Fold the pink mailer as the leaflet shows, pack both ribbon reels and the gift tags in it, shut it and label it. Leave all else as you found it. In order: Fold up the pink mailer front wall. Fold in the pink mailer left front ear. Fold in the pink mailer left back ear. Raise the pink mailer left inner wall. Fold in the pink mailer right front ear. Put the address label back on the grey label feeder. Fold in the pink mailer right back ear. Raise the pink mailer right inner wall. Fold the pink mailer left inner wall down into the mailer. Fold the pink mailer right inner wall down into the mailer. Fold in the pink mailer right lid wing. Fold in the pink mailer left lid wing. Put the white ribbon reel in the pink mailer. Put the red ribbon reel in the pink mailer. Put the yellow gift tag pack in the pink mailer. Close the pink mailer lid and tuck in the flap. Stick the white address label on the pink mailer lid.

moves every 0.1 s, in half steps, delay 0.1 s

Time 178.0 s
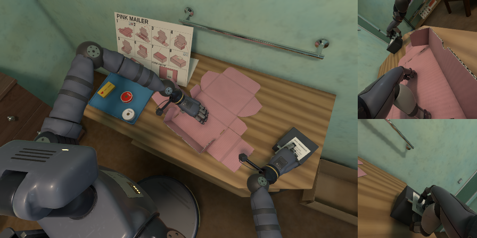C565 R579721303547581535565441549017t517525607i517569608m506544574r490540566l479539560e540683194 L487733357509599511417502555096t516510623i521394624m504394625r487393622l472396602e406632374

R476490483
R463488475498500501500 Lm500501500
R452490470495496503500t500496499i500504500
R444488493489480505500t499491501i499509501
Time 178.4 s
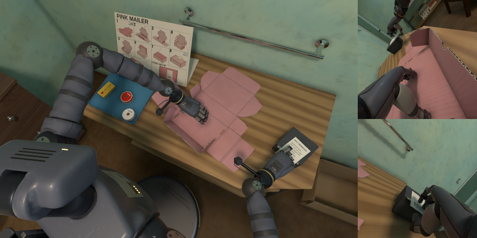C565 R572719298546582535565443550018t517524606i517570607m506544574r490540566l479539560e540678190 L487733357509599511417502555096t516511622i521394624m504394625r487393622l472396602e406633374

R442490521481462508500t499492500i499508500
R441492541477452509500
R444496549477450509500
R451498556477450509500
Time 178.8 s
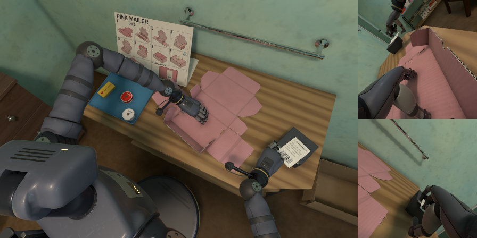C565 R559718305530589533548456576030t516516607i516578607m506544574r490540566l479539560e543673191 L487733357509599511417502555096t516510622i521394624m504394625r487393622l472396602e406632374

R459500563477452509500
R465502568478452510500
R468504569478450510500
R472506568479450508500
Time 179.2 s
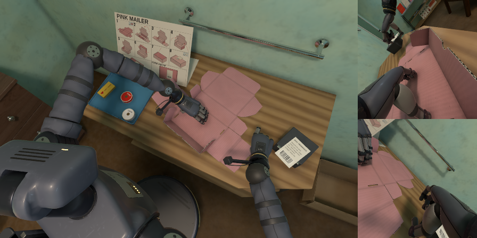C565 R550718318514596525519473594030t516516607i516578607m506544574r490540566l479539560e548671203 L487733357509599511417502555096t516510622i521394624m504394625r487393622l472396602e406632374

R474508567479450508500 Lm500501500
R478512566477450509500 Lm501500500
R484516565477452509500 Lm501500500
R497532563483464507500 Lm501500500
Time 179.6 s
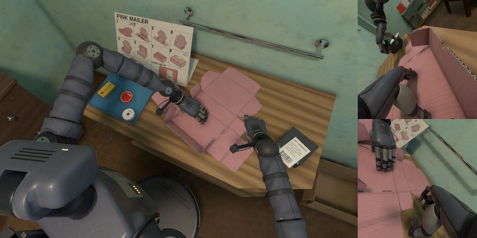C565 R545721331501599511486489598030t516516607i516578607m506544574r490540566l479539560e551670224 L487733357509599511417502555096t516510622i521394624m504394625r487393622l472396602e406632374

R509552555491476504500 Lm499500500
R510566535497488502500e487524551 Lm499500500
R505566514498496501500
R501542502
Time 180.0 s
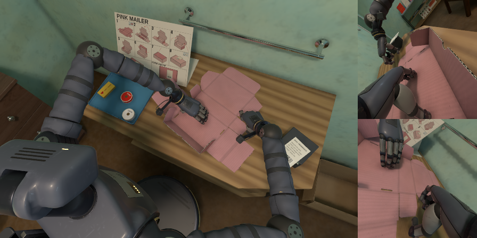C565 R546733339498600506475493596030t516516607i516578607m506544574r490540566l479539560e549674236 L487733357509599511417501555096t516510623i521394624m504394625r487393622l472396602e407632374

R500516500
hold
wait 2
Lm500500501
hold
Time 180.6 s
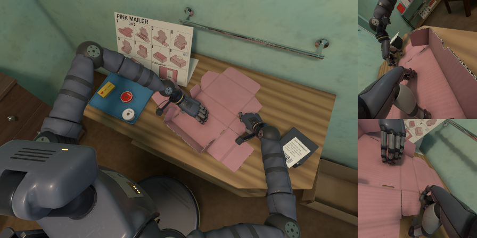C565 R546735339498600507475493597030t516516607i516578607m506544574r490540566l479539560e548675236 L487733357509599511417501555096t516510623i521394624m504394625r487393622l472396602e407632374

hold
Lm501500500
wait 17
Lm500501500
Lm500501499
hold
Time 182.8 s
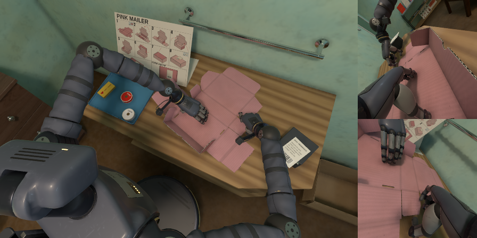C565 R546735339498600507475493597030t516516607i516578607m506544574r490540566l479539560e548675236 L487733357509599511417502555096t516510623i521394624m504394625r487393622l472396602e406632374

hold
Lm500499501
hold
hold
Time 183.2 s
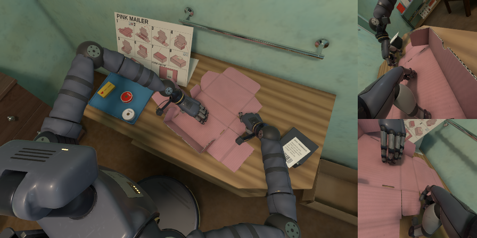C565 R546735339498600507475493597030t516516607i516578607m506544574r490540566l479539560e548675236 L487733357509599511417501555096t516510623i521394624m504394625r487393622l472396602e406632374

hold
hold
hold
Lm500498500
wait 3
R500518503 L499522498
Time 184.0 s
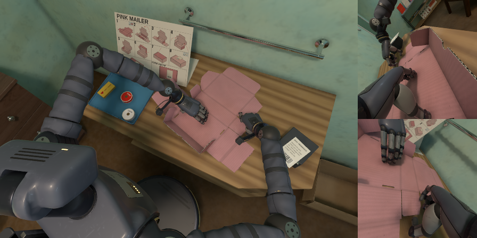C565 R546735339498600507475493597030t516516607i516578607m506544574r490540566l479539560e548675236 L487733357509599511417502555096t516510623i521394624m504394626r487393622l472396602e406632374

R496532505 L499532498
R489526512 L497534500
R485514520501498502500 Lm500498500
R487508516513498505500t501499500 Lm500497500
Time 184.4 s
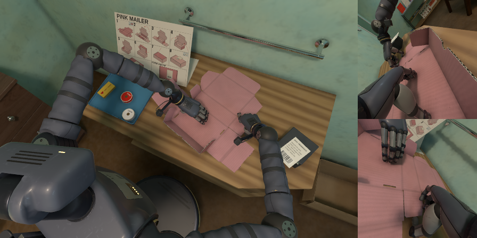C565 R545737340498600507475493596031t514515607i516578607m506544574r490540566l479539560e547677238 L488734357510599512416502555096t515512622i521394624m504395625r487393622l472396602e407633374

R492502510528500509500
R495496506537500511500t503502500 Li500501501
R495492506538500513500 L495532503
R494490509538500513500t504503499 Lm501496501
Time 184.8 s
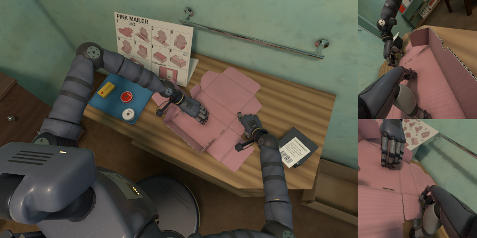C565 R544735341493595530475470592032t513514608i516578607m506544574r490540566l479539560e546683229 L488734357510599512416502555096t515512622i521394624m503395625r487393622l472396602e407633374

R496486508538500513500
R495484503538500513500t506504498 L496532501m501495501
R493484505535500512500
R490480510523500508500
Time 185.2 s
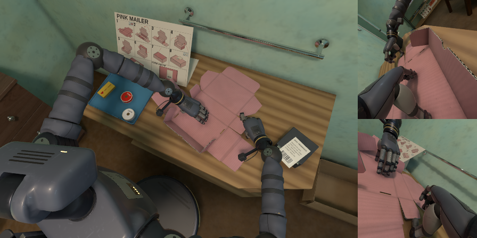C565 R545731341486584553478445581030t514516607i516578607m506544574r490540566l479539560e540693222 L488733357510599512416502555096t516512622i521395624m503395625r487393622l472396602e407633374

R485474518t506502499e503498498 Lm501494500
R478470525498500501500t506502499e520472508
R473470531490500500500t506501499e526460516 Lm502493500
R466478536483500497500e531448530
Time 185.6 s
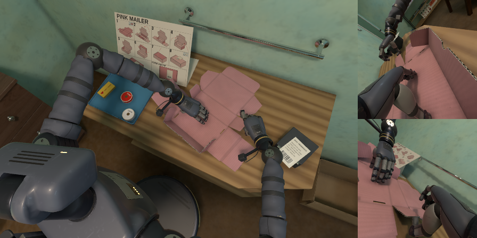C565 R542723343486583554478444580027t516519606i516578607m506544574r490540566l479539560e543688223 L488733357510599512416502555096t516512622i521395624m503395625r487393622l472396602e407633374

R464488540475500496500e533440543
R461498542472500495500t504497501e526442555 Lm502493500
R459506543472500495500t504495501e516450562
R458514544471500493500t503494502 Li501500500
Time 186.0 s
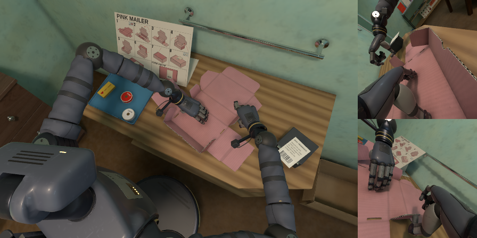C565 R536719350490592538476460589025t518521605i516578607m506544574r490540566l479539560e549675233 L488733357510599512416502554096t516512622i521394624m504393626r487393622l472396602e407633374

R458520544471500493500t502493502
R459528543474500494500t501492502
R466516546484502494500t499497500
R469520539491502497500t498498500 Lm502496500
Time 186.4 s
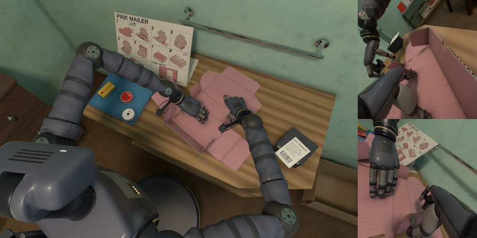C565 R527722358494598521475478594032t519514608i516578607m506544574r490540566l479539560e547672248 L488733357510599512416502554096t516512622i522394624m504392626r487393622l472396602e407632374

R472524534t498499500 Li499500500
R481528528t498500499
R483530524t498501499
R487530519t498502499
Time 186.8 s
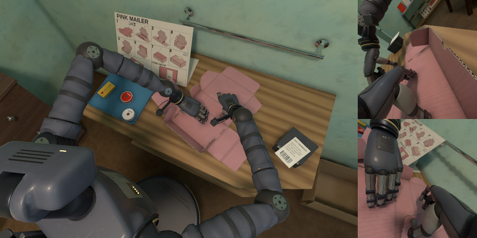C565 R522727363495598520475479595032t517514608i516578607m506544574r490540566l479539560e543674254 L488733357510599512416502554096t516512622i521394624m504393625r487393622l472396602e407632374

R491528516 Lm501497499
R497520509
Rt500501499
hold
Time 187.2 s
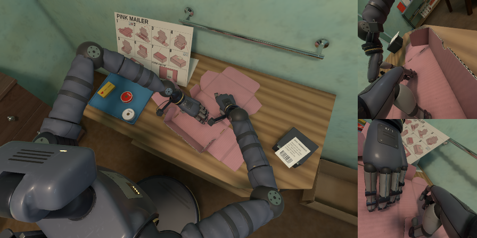C565 R520731365495598520475479595030t515516607i516578607m506544574r490540566l479539560e542676256 L488734357509599512416501554096t516512622i521394624m504392624r487393622l472396602e407632373

Lm501498501
hold
hold
R505506507 Li501501500
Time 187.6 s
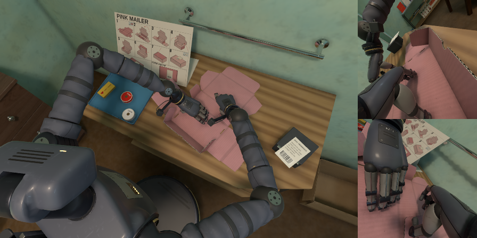C565 R520730365495598520475479595029t515517607i516578607m506544574r490540566l479539560e542676256 L488734357509599512416501554096t516512622i521394624m504393625r487393622l472396602e407632373

hold
R505506507 Lm501498501
Rt501499500 Lm501499501
hold
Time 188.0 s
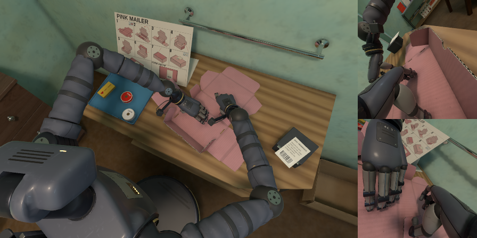C565 R520731365495598520475479595030t516516607i516578607m506544574r490540566l479539560e542676256 L488733357510599512416502554096t516512622i521394624m504393625r487393622l472396602e407632374

hold
Rt500499500 Li500501501
hold
Li500501500
hold
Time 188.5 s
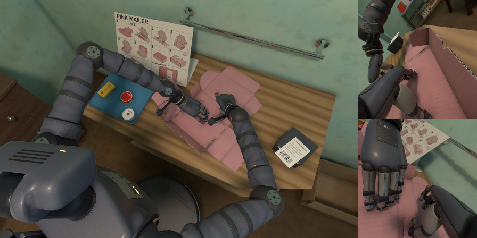C565 R520731365495598520475479595030t516516607i516578607m506544574r490540566l479539560e542676256 L488733357510599512416502554096t516512622i521395624m504393625r487393622l472396602e407633374

Lm501499501
Li499502500
Lm501500501
Lt501495501i499503501
Li500499501
hold
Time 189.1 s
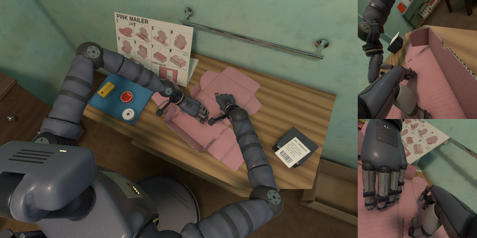C565 R520731365495598520475479595030t516516607i516578607m506544574r490540566l479539560e542676256 L488733357510599512416502554096t516512622i520396625m504393625r487393622l472396602e407633374

Li501498500
Rt499500500
hold
Li500499499
Lm501501501
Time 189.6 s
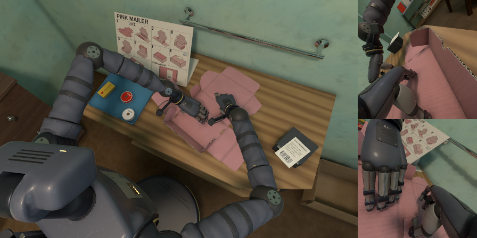C565 R520731365495598520475479595030t515516607i516578607m506544574r490540566l479539560e542676256 L488733357510599512416502554096t516512622i521395624m504393625r487393622l472396602e407633374

hold
Li501497499
hold
Rt501500500 Li501496499m502501501
hold
Li500497499
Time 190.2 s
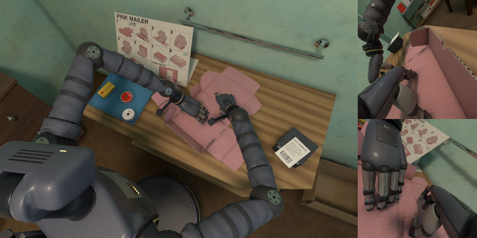C565 R520731365495598520475479595030t516516607i516578607m506544574r490540566l479539560e542676256 L488733357510599512416502554096t516512622i521394624m504393625r487393622l472396602e407633374

Li500499500
Li499501500
hold
hold
hold
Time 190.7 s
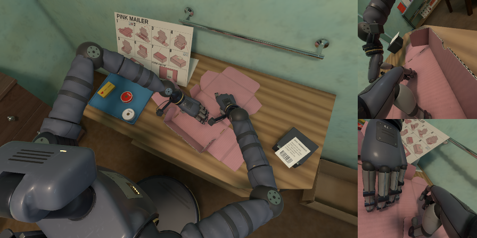C565 R520731365495598520475479595030t516516607i516578607m506544574r490540566l479539560e542676256 L488733357510599512416502554096t516512622i521394624m504393625r487393622l472396602e407633374

hold
hold
Lt500495501i500501501
hold
Lm501502501
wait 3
Li501500500
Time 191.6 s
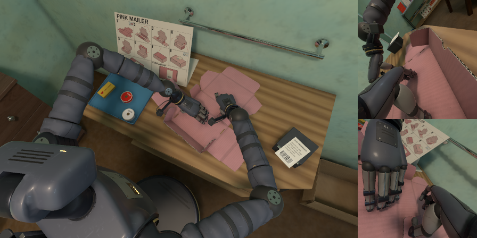C565 R520731365495598520475479595030t515516607i516578607m506544574r490540566l479539560e542676256 L488734357510599512416502554096t516513622i521394624m504393625r487393622l472396602e407633374

hold
hold
hold
hold
Rt499500500
hold
hold
hold
Lm502502502
hold
Rt501500500
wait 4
Lm502503501
Lt500495501
hold
hold
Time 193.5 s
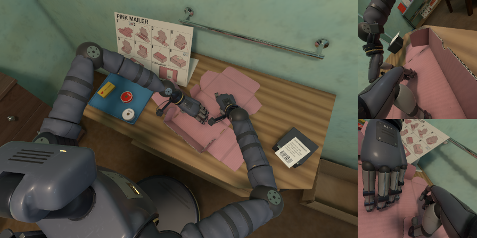C565 R520731365495598520475479595030t516516607i516578607m506544574r490540566l479539560e542676256 L488733357510599512416502554096t516513622i522394624m504394625r487393622l472396602e407633374

Lt499494501i499500500
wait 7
Lm501503501
Rt499500500
R504504502
R514486495 L496534501i501500500m502503501
R527464483e521474478
R541460471
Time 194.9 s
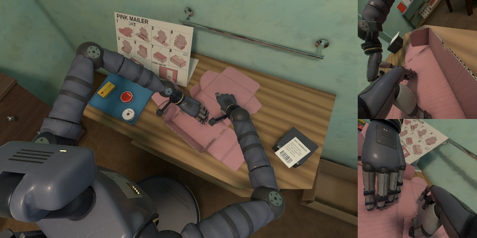C565 R523727363495598520475479595030t515516607i516578607m506544574r490540566l479539560e544674254 L488734357510599512416502554096t516513622i521394624m504393625r487393622l472396602e407632373

R547470462t501500500
R549486458
R551498457
R549498441496494501500 Li500501500m502504502
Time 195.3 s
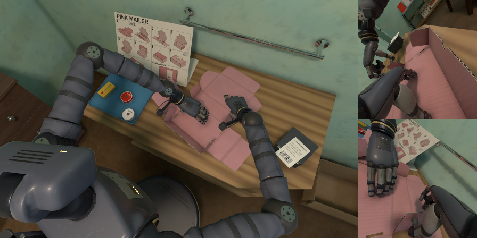C565 R533722354495598520475479595030t516516607i516578607m506544574r490540566l479539560e548671244 L488734357510599512416502554096t516513622i521394624m504393625r487393622l472396602e407633373

R549492420494490499500 Lt499494501
R540494404492488499500e519478416
R528504397491486497500
R517512395491486497500
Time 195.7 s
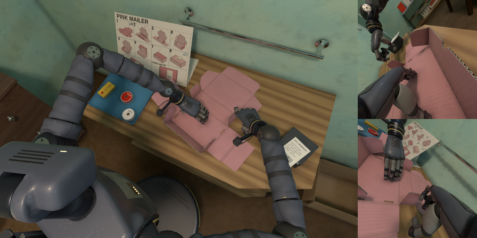C565 R540720334496599516467484593030t516516607i516578607m506544574r490540566l479539560e552667227 L488734357510599512416502554096t516513622i521394624m504393625r487393622l472396602e407633374

R509520394490486500500 Li500501500
R504532397490488500500 Lt498494501i500502500m501504502
R501544404492488499500 Li500503501
R500558434492488499500 Li500501501
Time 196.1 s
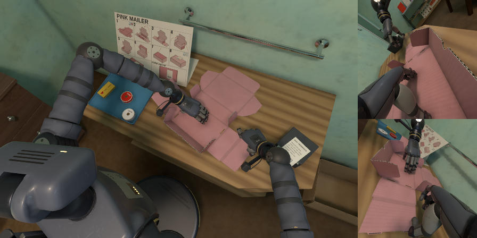C565 R541726311496599510458490590030t516516607i516578607m506544574r490540566l479539560e551666209 L488734357510599512416502554096t516513622i521396624m504394625r487393622l472396602e407633374

R501568470492490499500 Li500501501
R499566496 Li500499500
R497552507e499514516 Li500498499
R491530516
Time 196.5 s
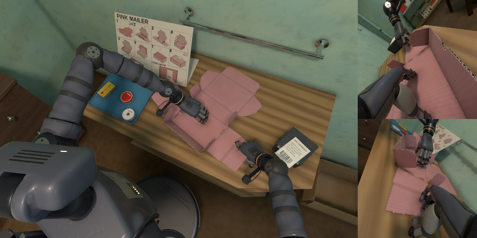C565 R541738307497600507454493589030t516516607i516578607m506544574r490540566l479539560e550669209 L488734357510599512416502554096t515513622i521396625m504393625r487393622l472396602e407633374

R483518521500498500500 Li500498499m502504502
R484512519510498508500 Li500499500
R491504511523498516500
R494500509532500522500
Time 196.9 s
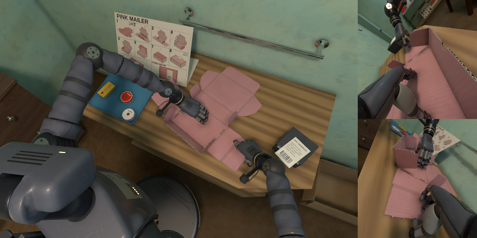C565 R539737308494599514454485588032t514514607i516578607m506544574r490540566l479539560e549670208 L488734357510599512416502554096t515513622i521394624m503394626r487393622l472396602e407633374

R494496509535500522500 L496534501m503503501
R496494508535500519500t502504499
R496490508535500519500t503504499
R496488508537500521500t503505498
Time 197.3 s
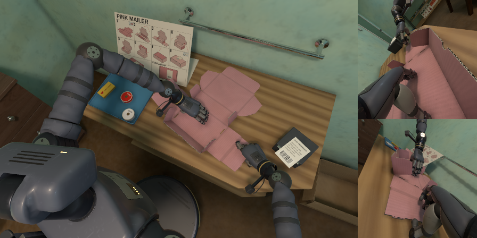C565 R539734308481591537457459580033t515513608i516578607m506544574r490540566l479539560e545676200 L488734357510599512416502554096t515513622i521394624m504394625r487393622l472396602e407633374

R494486509535500522500
R490480514525500514500t502506498
R485474520
R479468527503500505500t502506498
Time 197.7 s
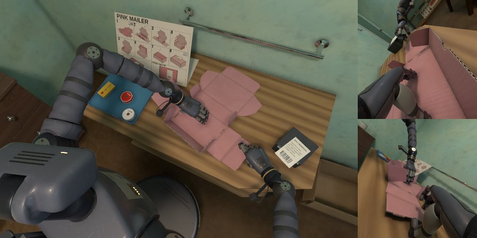C565 R539729308474582551461443572031t516515607i516578607m506544574r490540566l479539560e542680197 L488734357511599512416502554096t515514621i521394624m504395625r487393622l472396602e406633374

R473468531 Lm503501502
R469470536
R468476537 Lm504501502
R481482525493500497500t501499500
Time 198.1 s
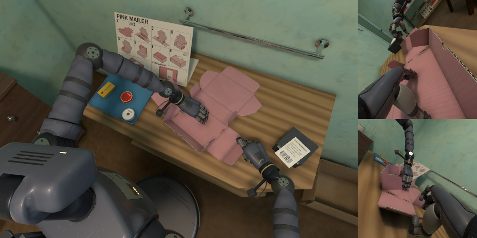C565 R535720313473581552462442572025t517521605i516578607m506544574r490540566l479539560e544678198 L488734357511599512416503554096t515514621i521394624m504395626r487393622l472396602e406633374

R502492503483500493500t500497501 Lm504501501
R531530481479502490500t500496501
R547576462479502490500t500497501 Lm503501501
R537588469479500490500t499498501 L496536498
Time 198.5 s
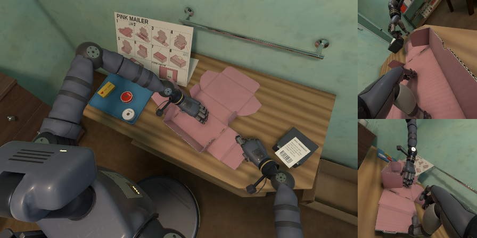C565 R539726308479589540459455579028t517518606i516578607m506544574r490540566l479539560e545674198 L488733357510599512416502554096t515513622i521394624m504393625r487393622l472396602e407633374

R516568491480500489500
R505538507484500491500t499499500 Lm503501501
hold
hold
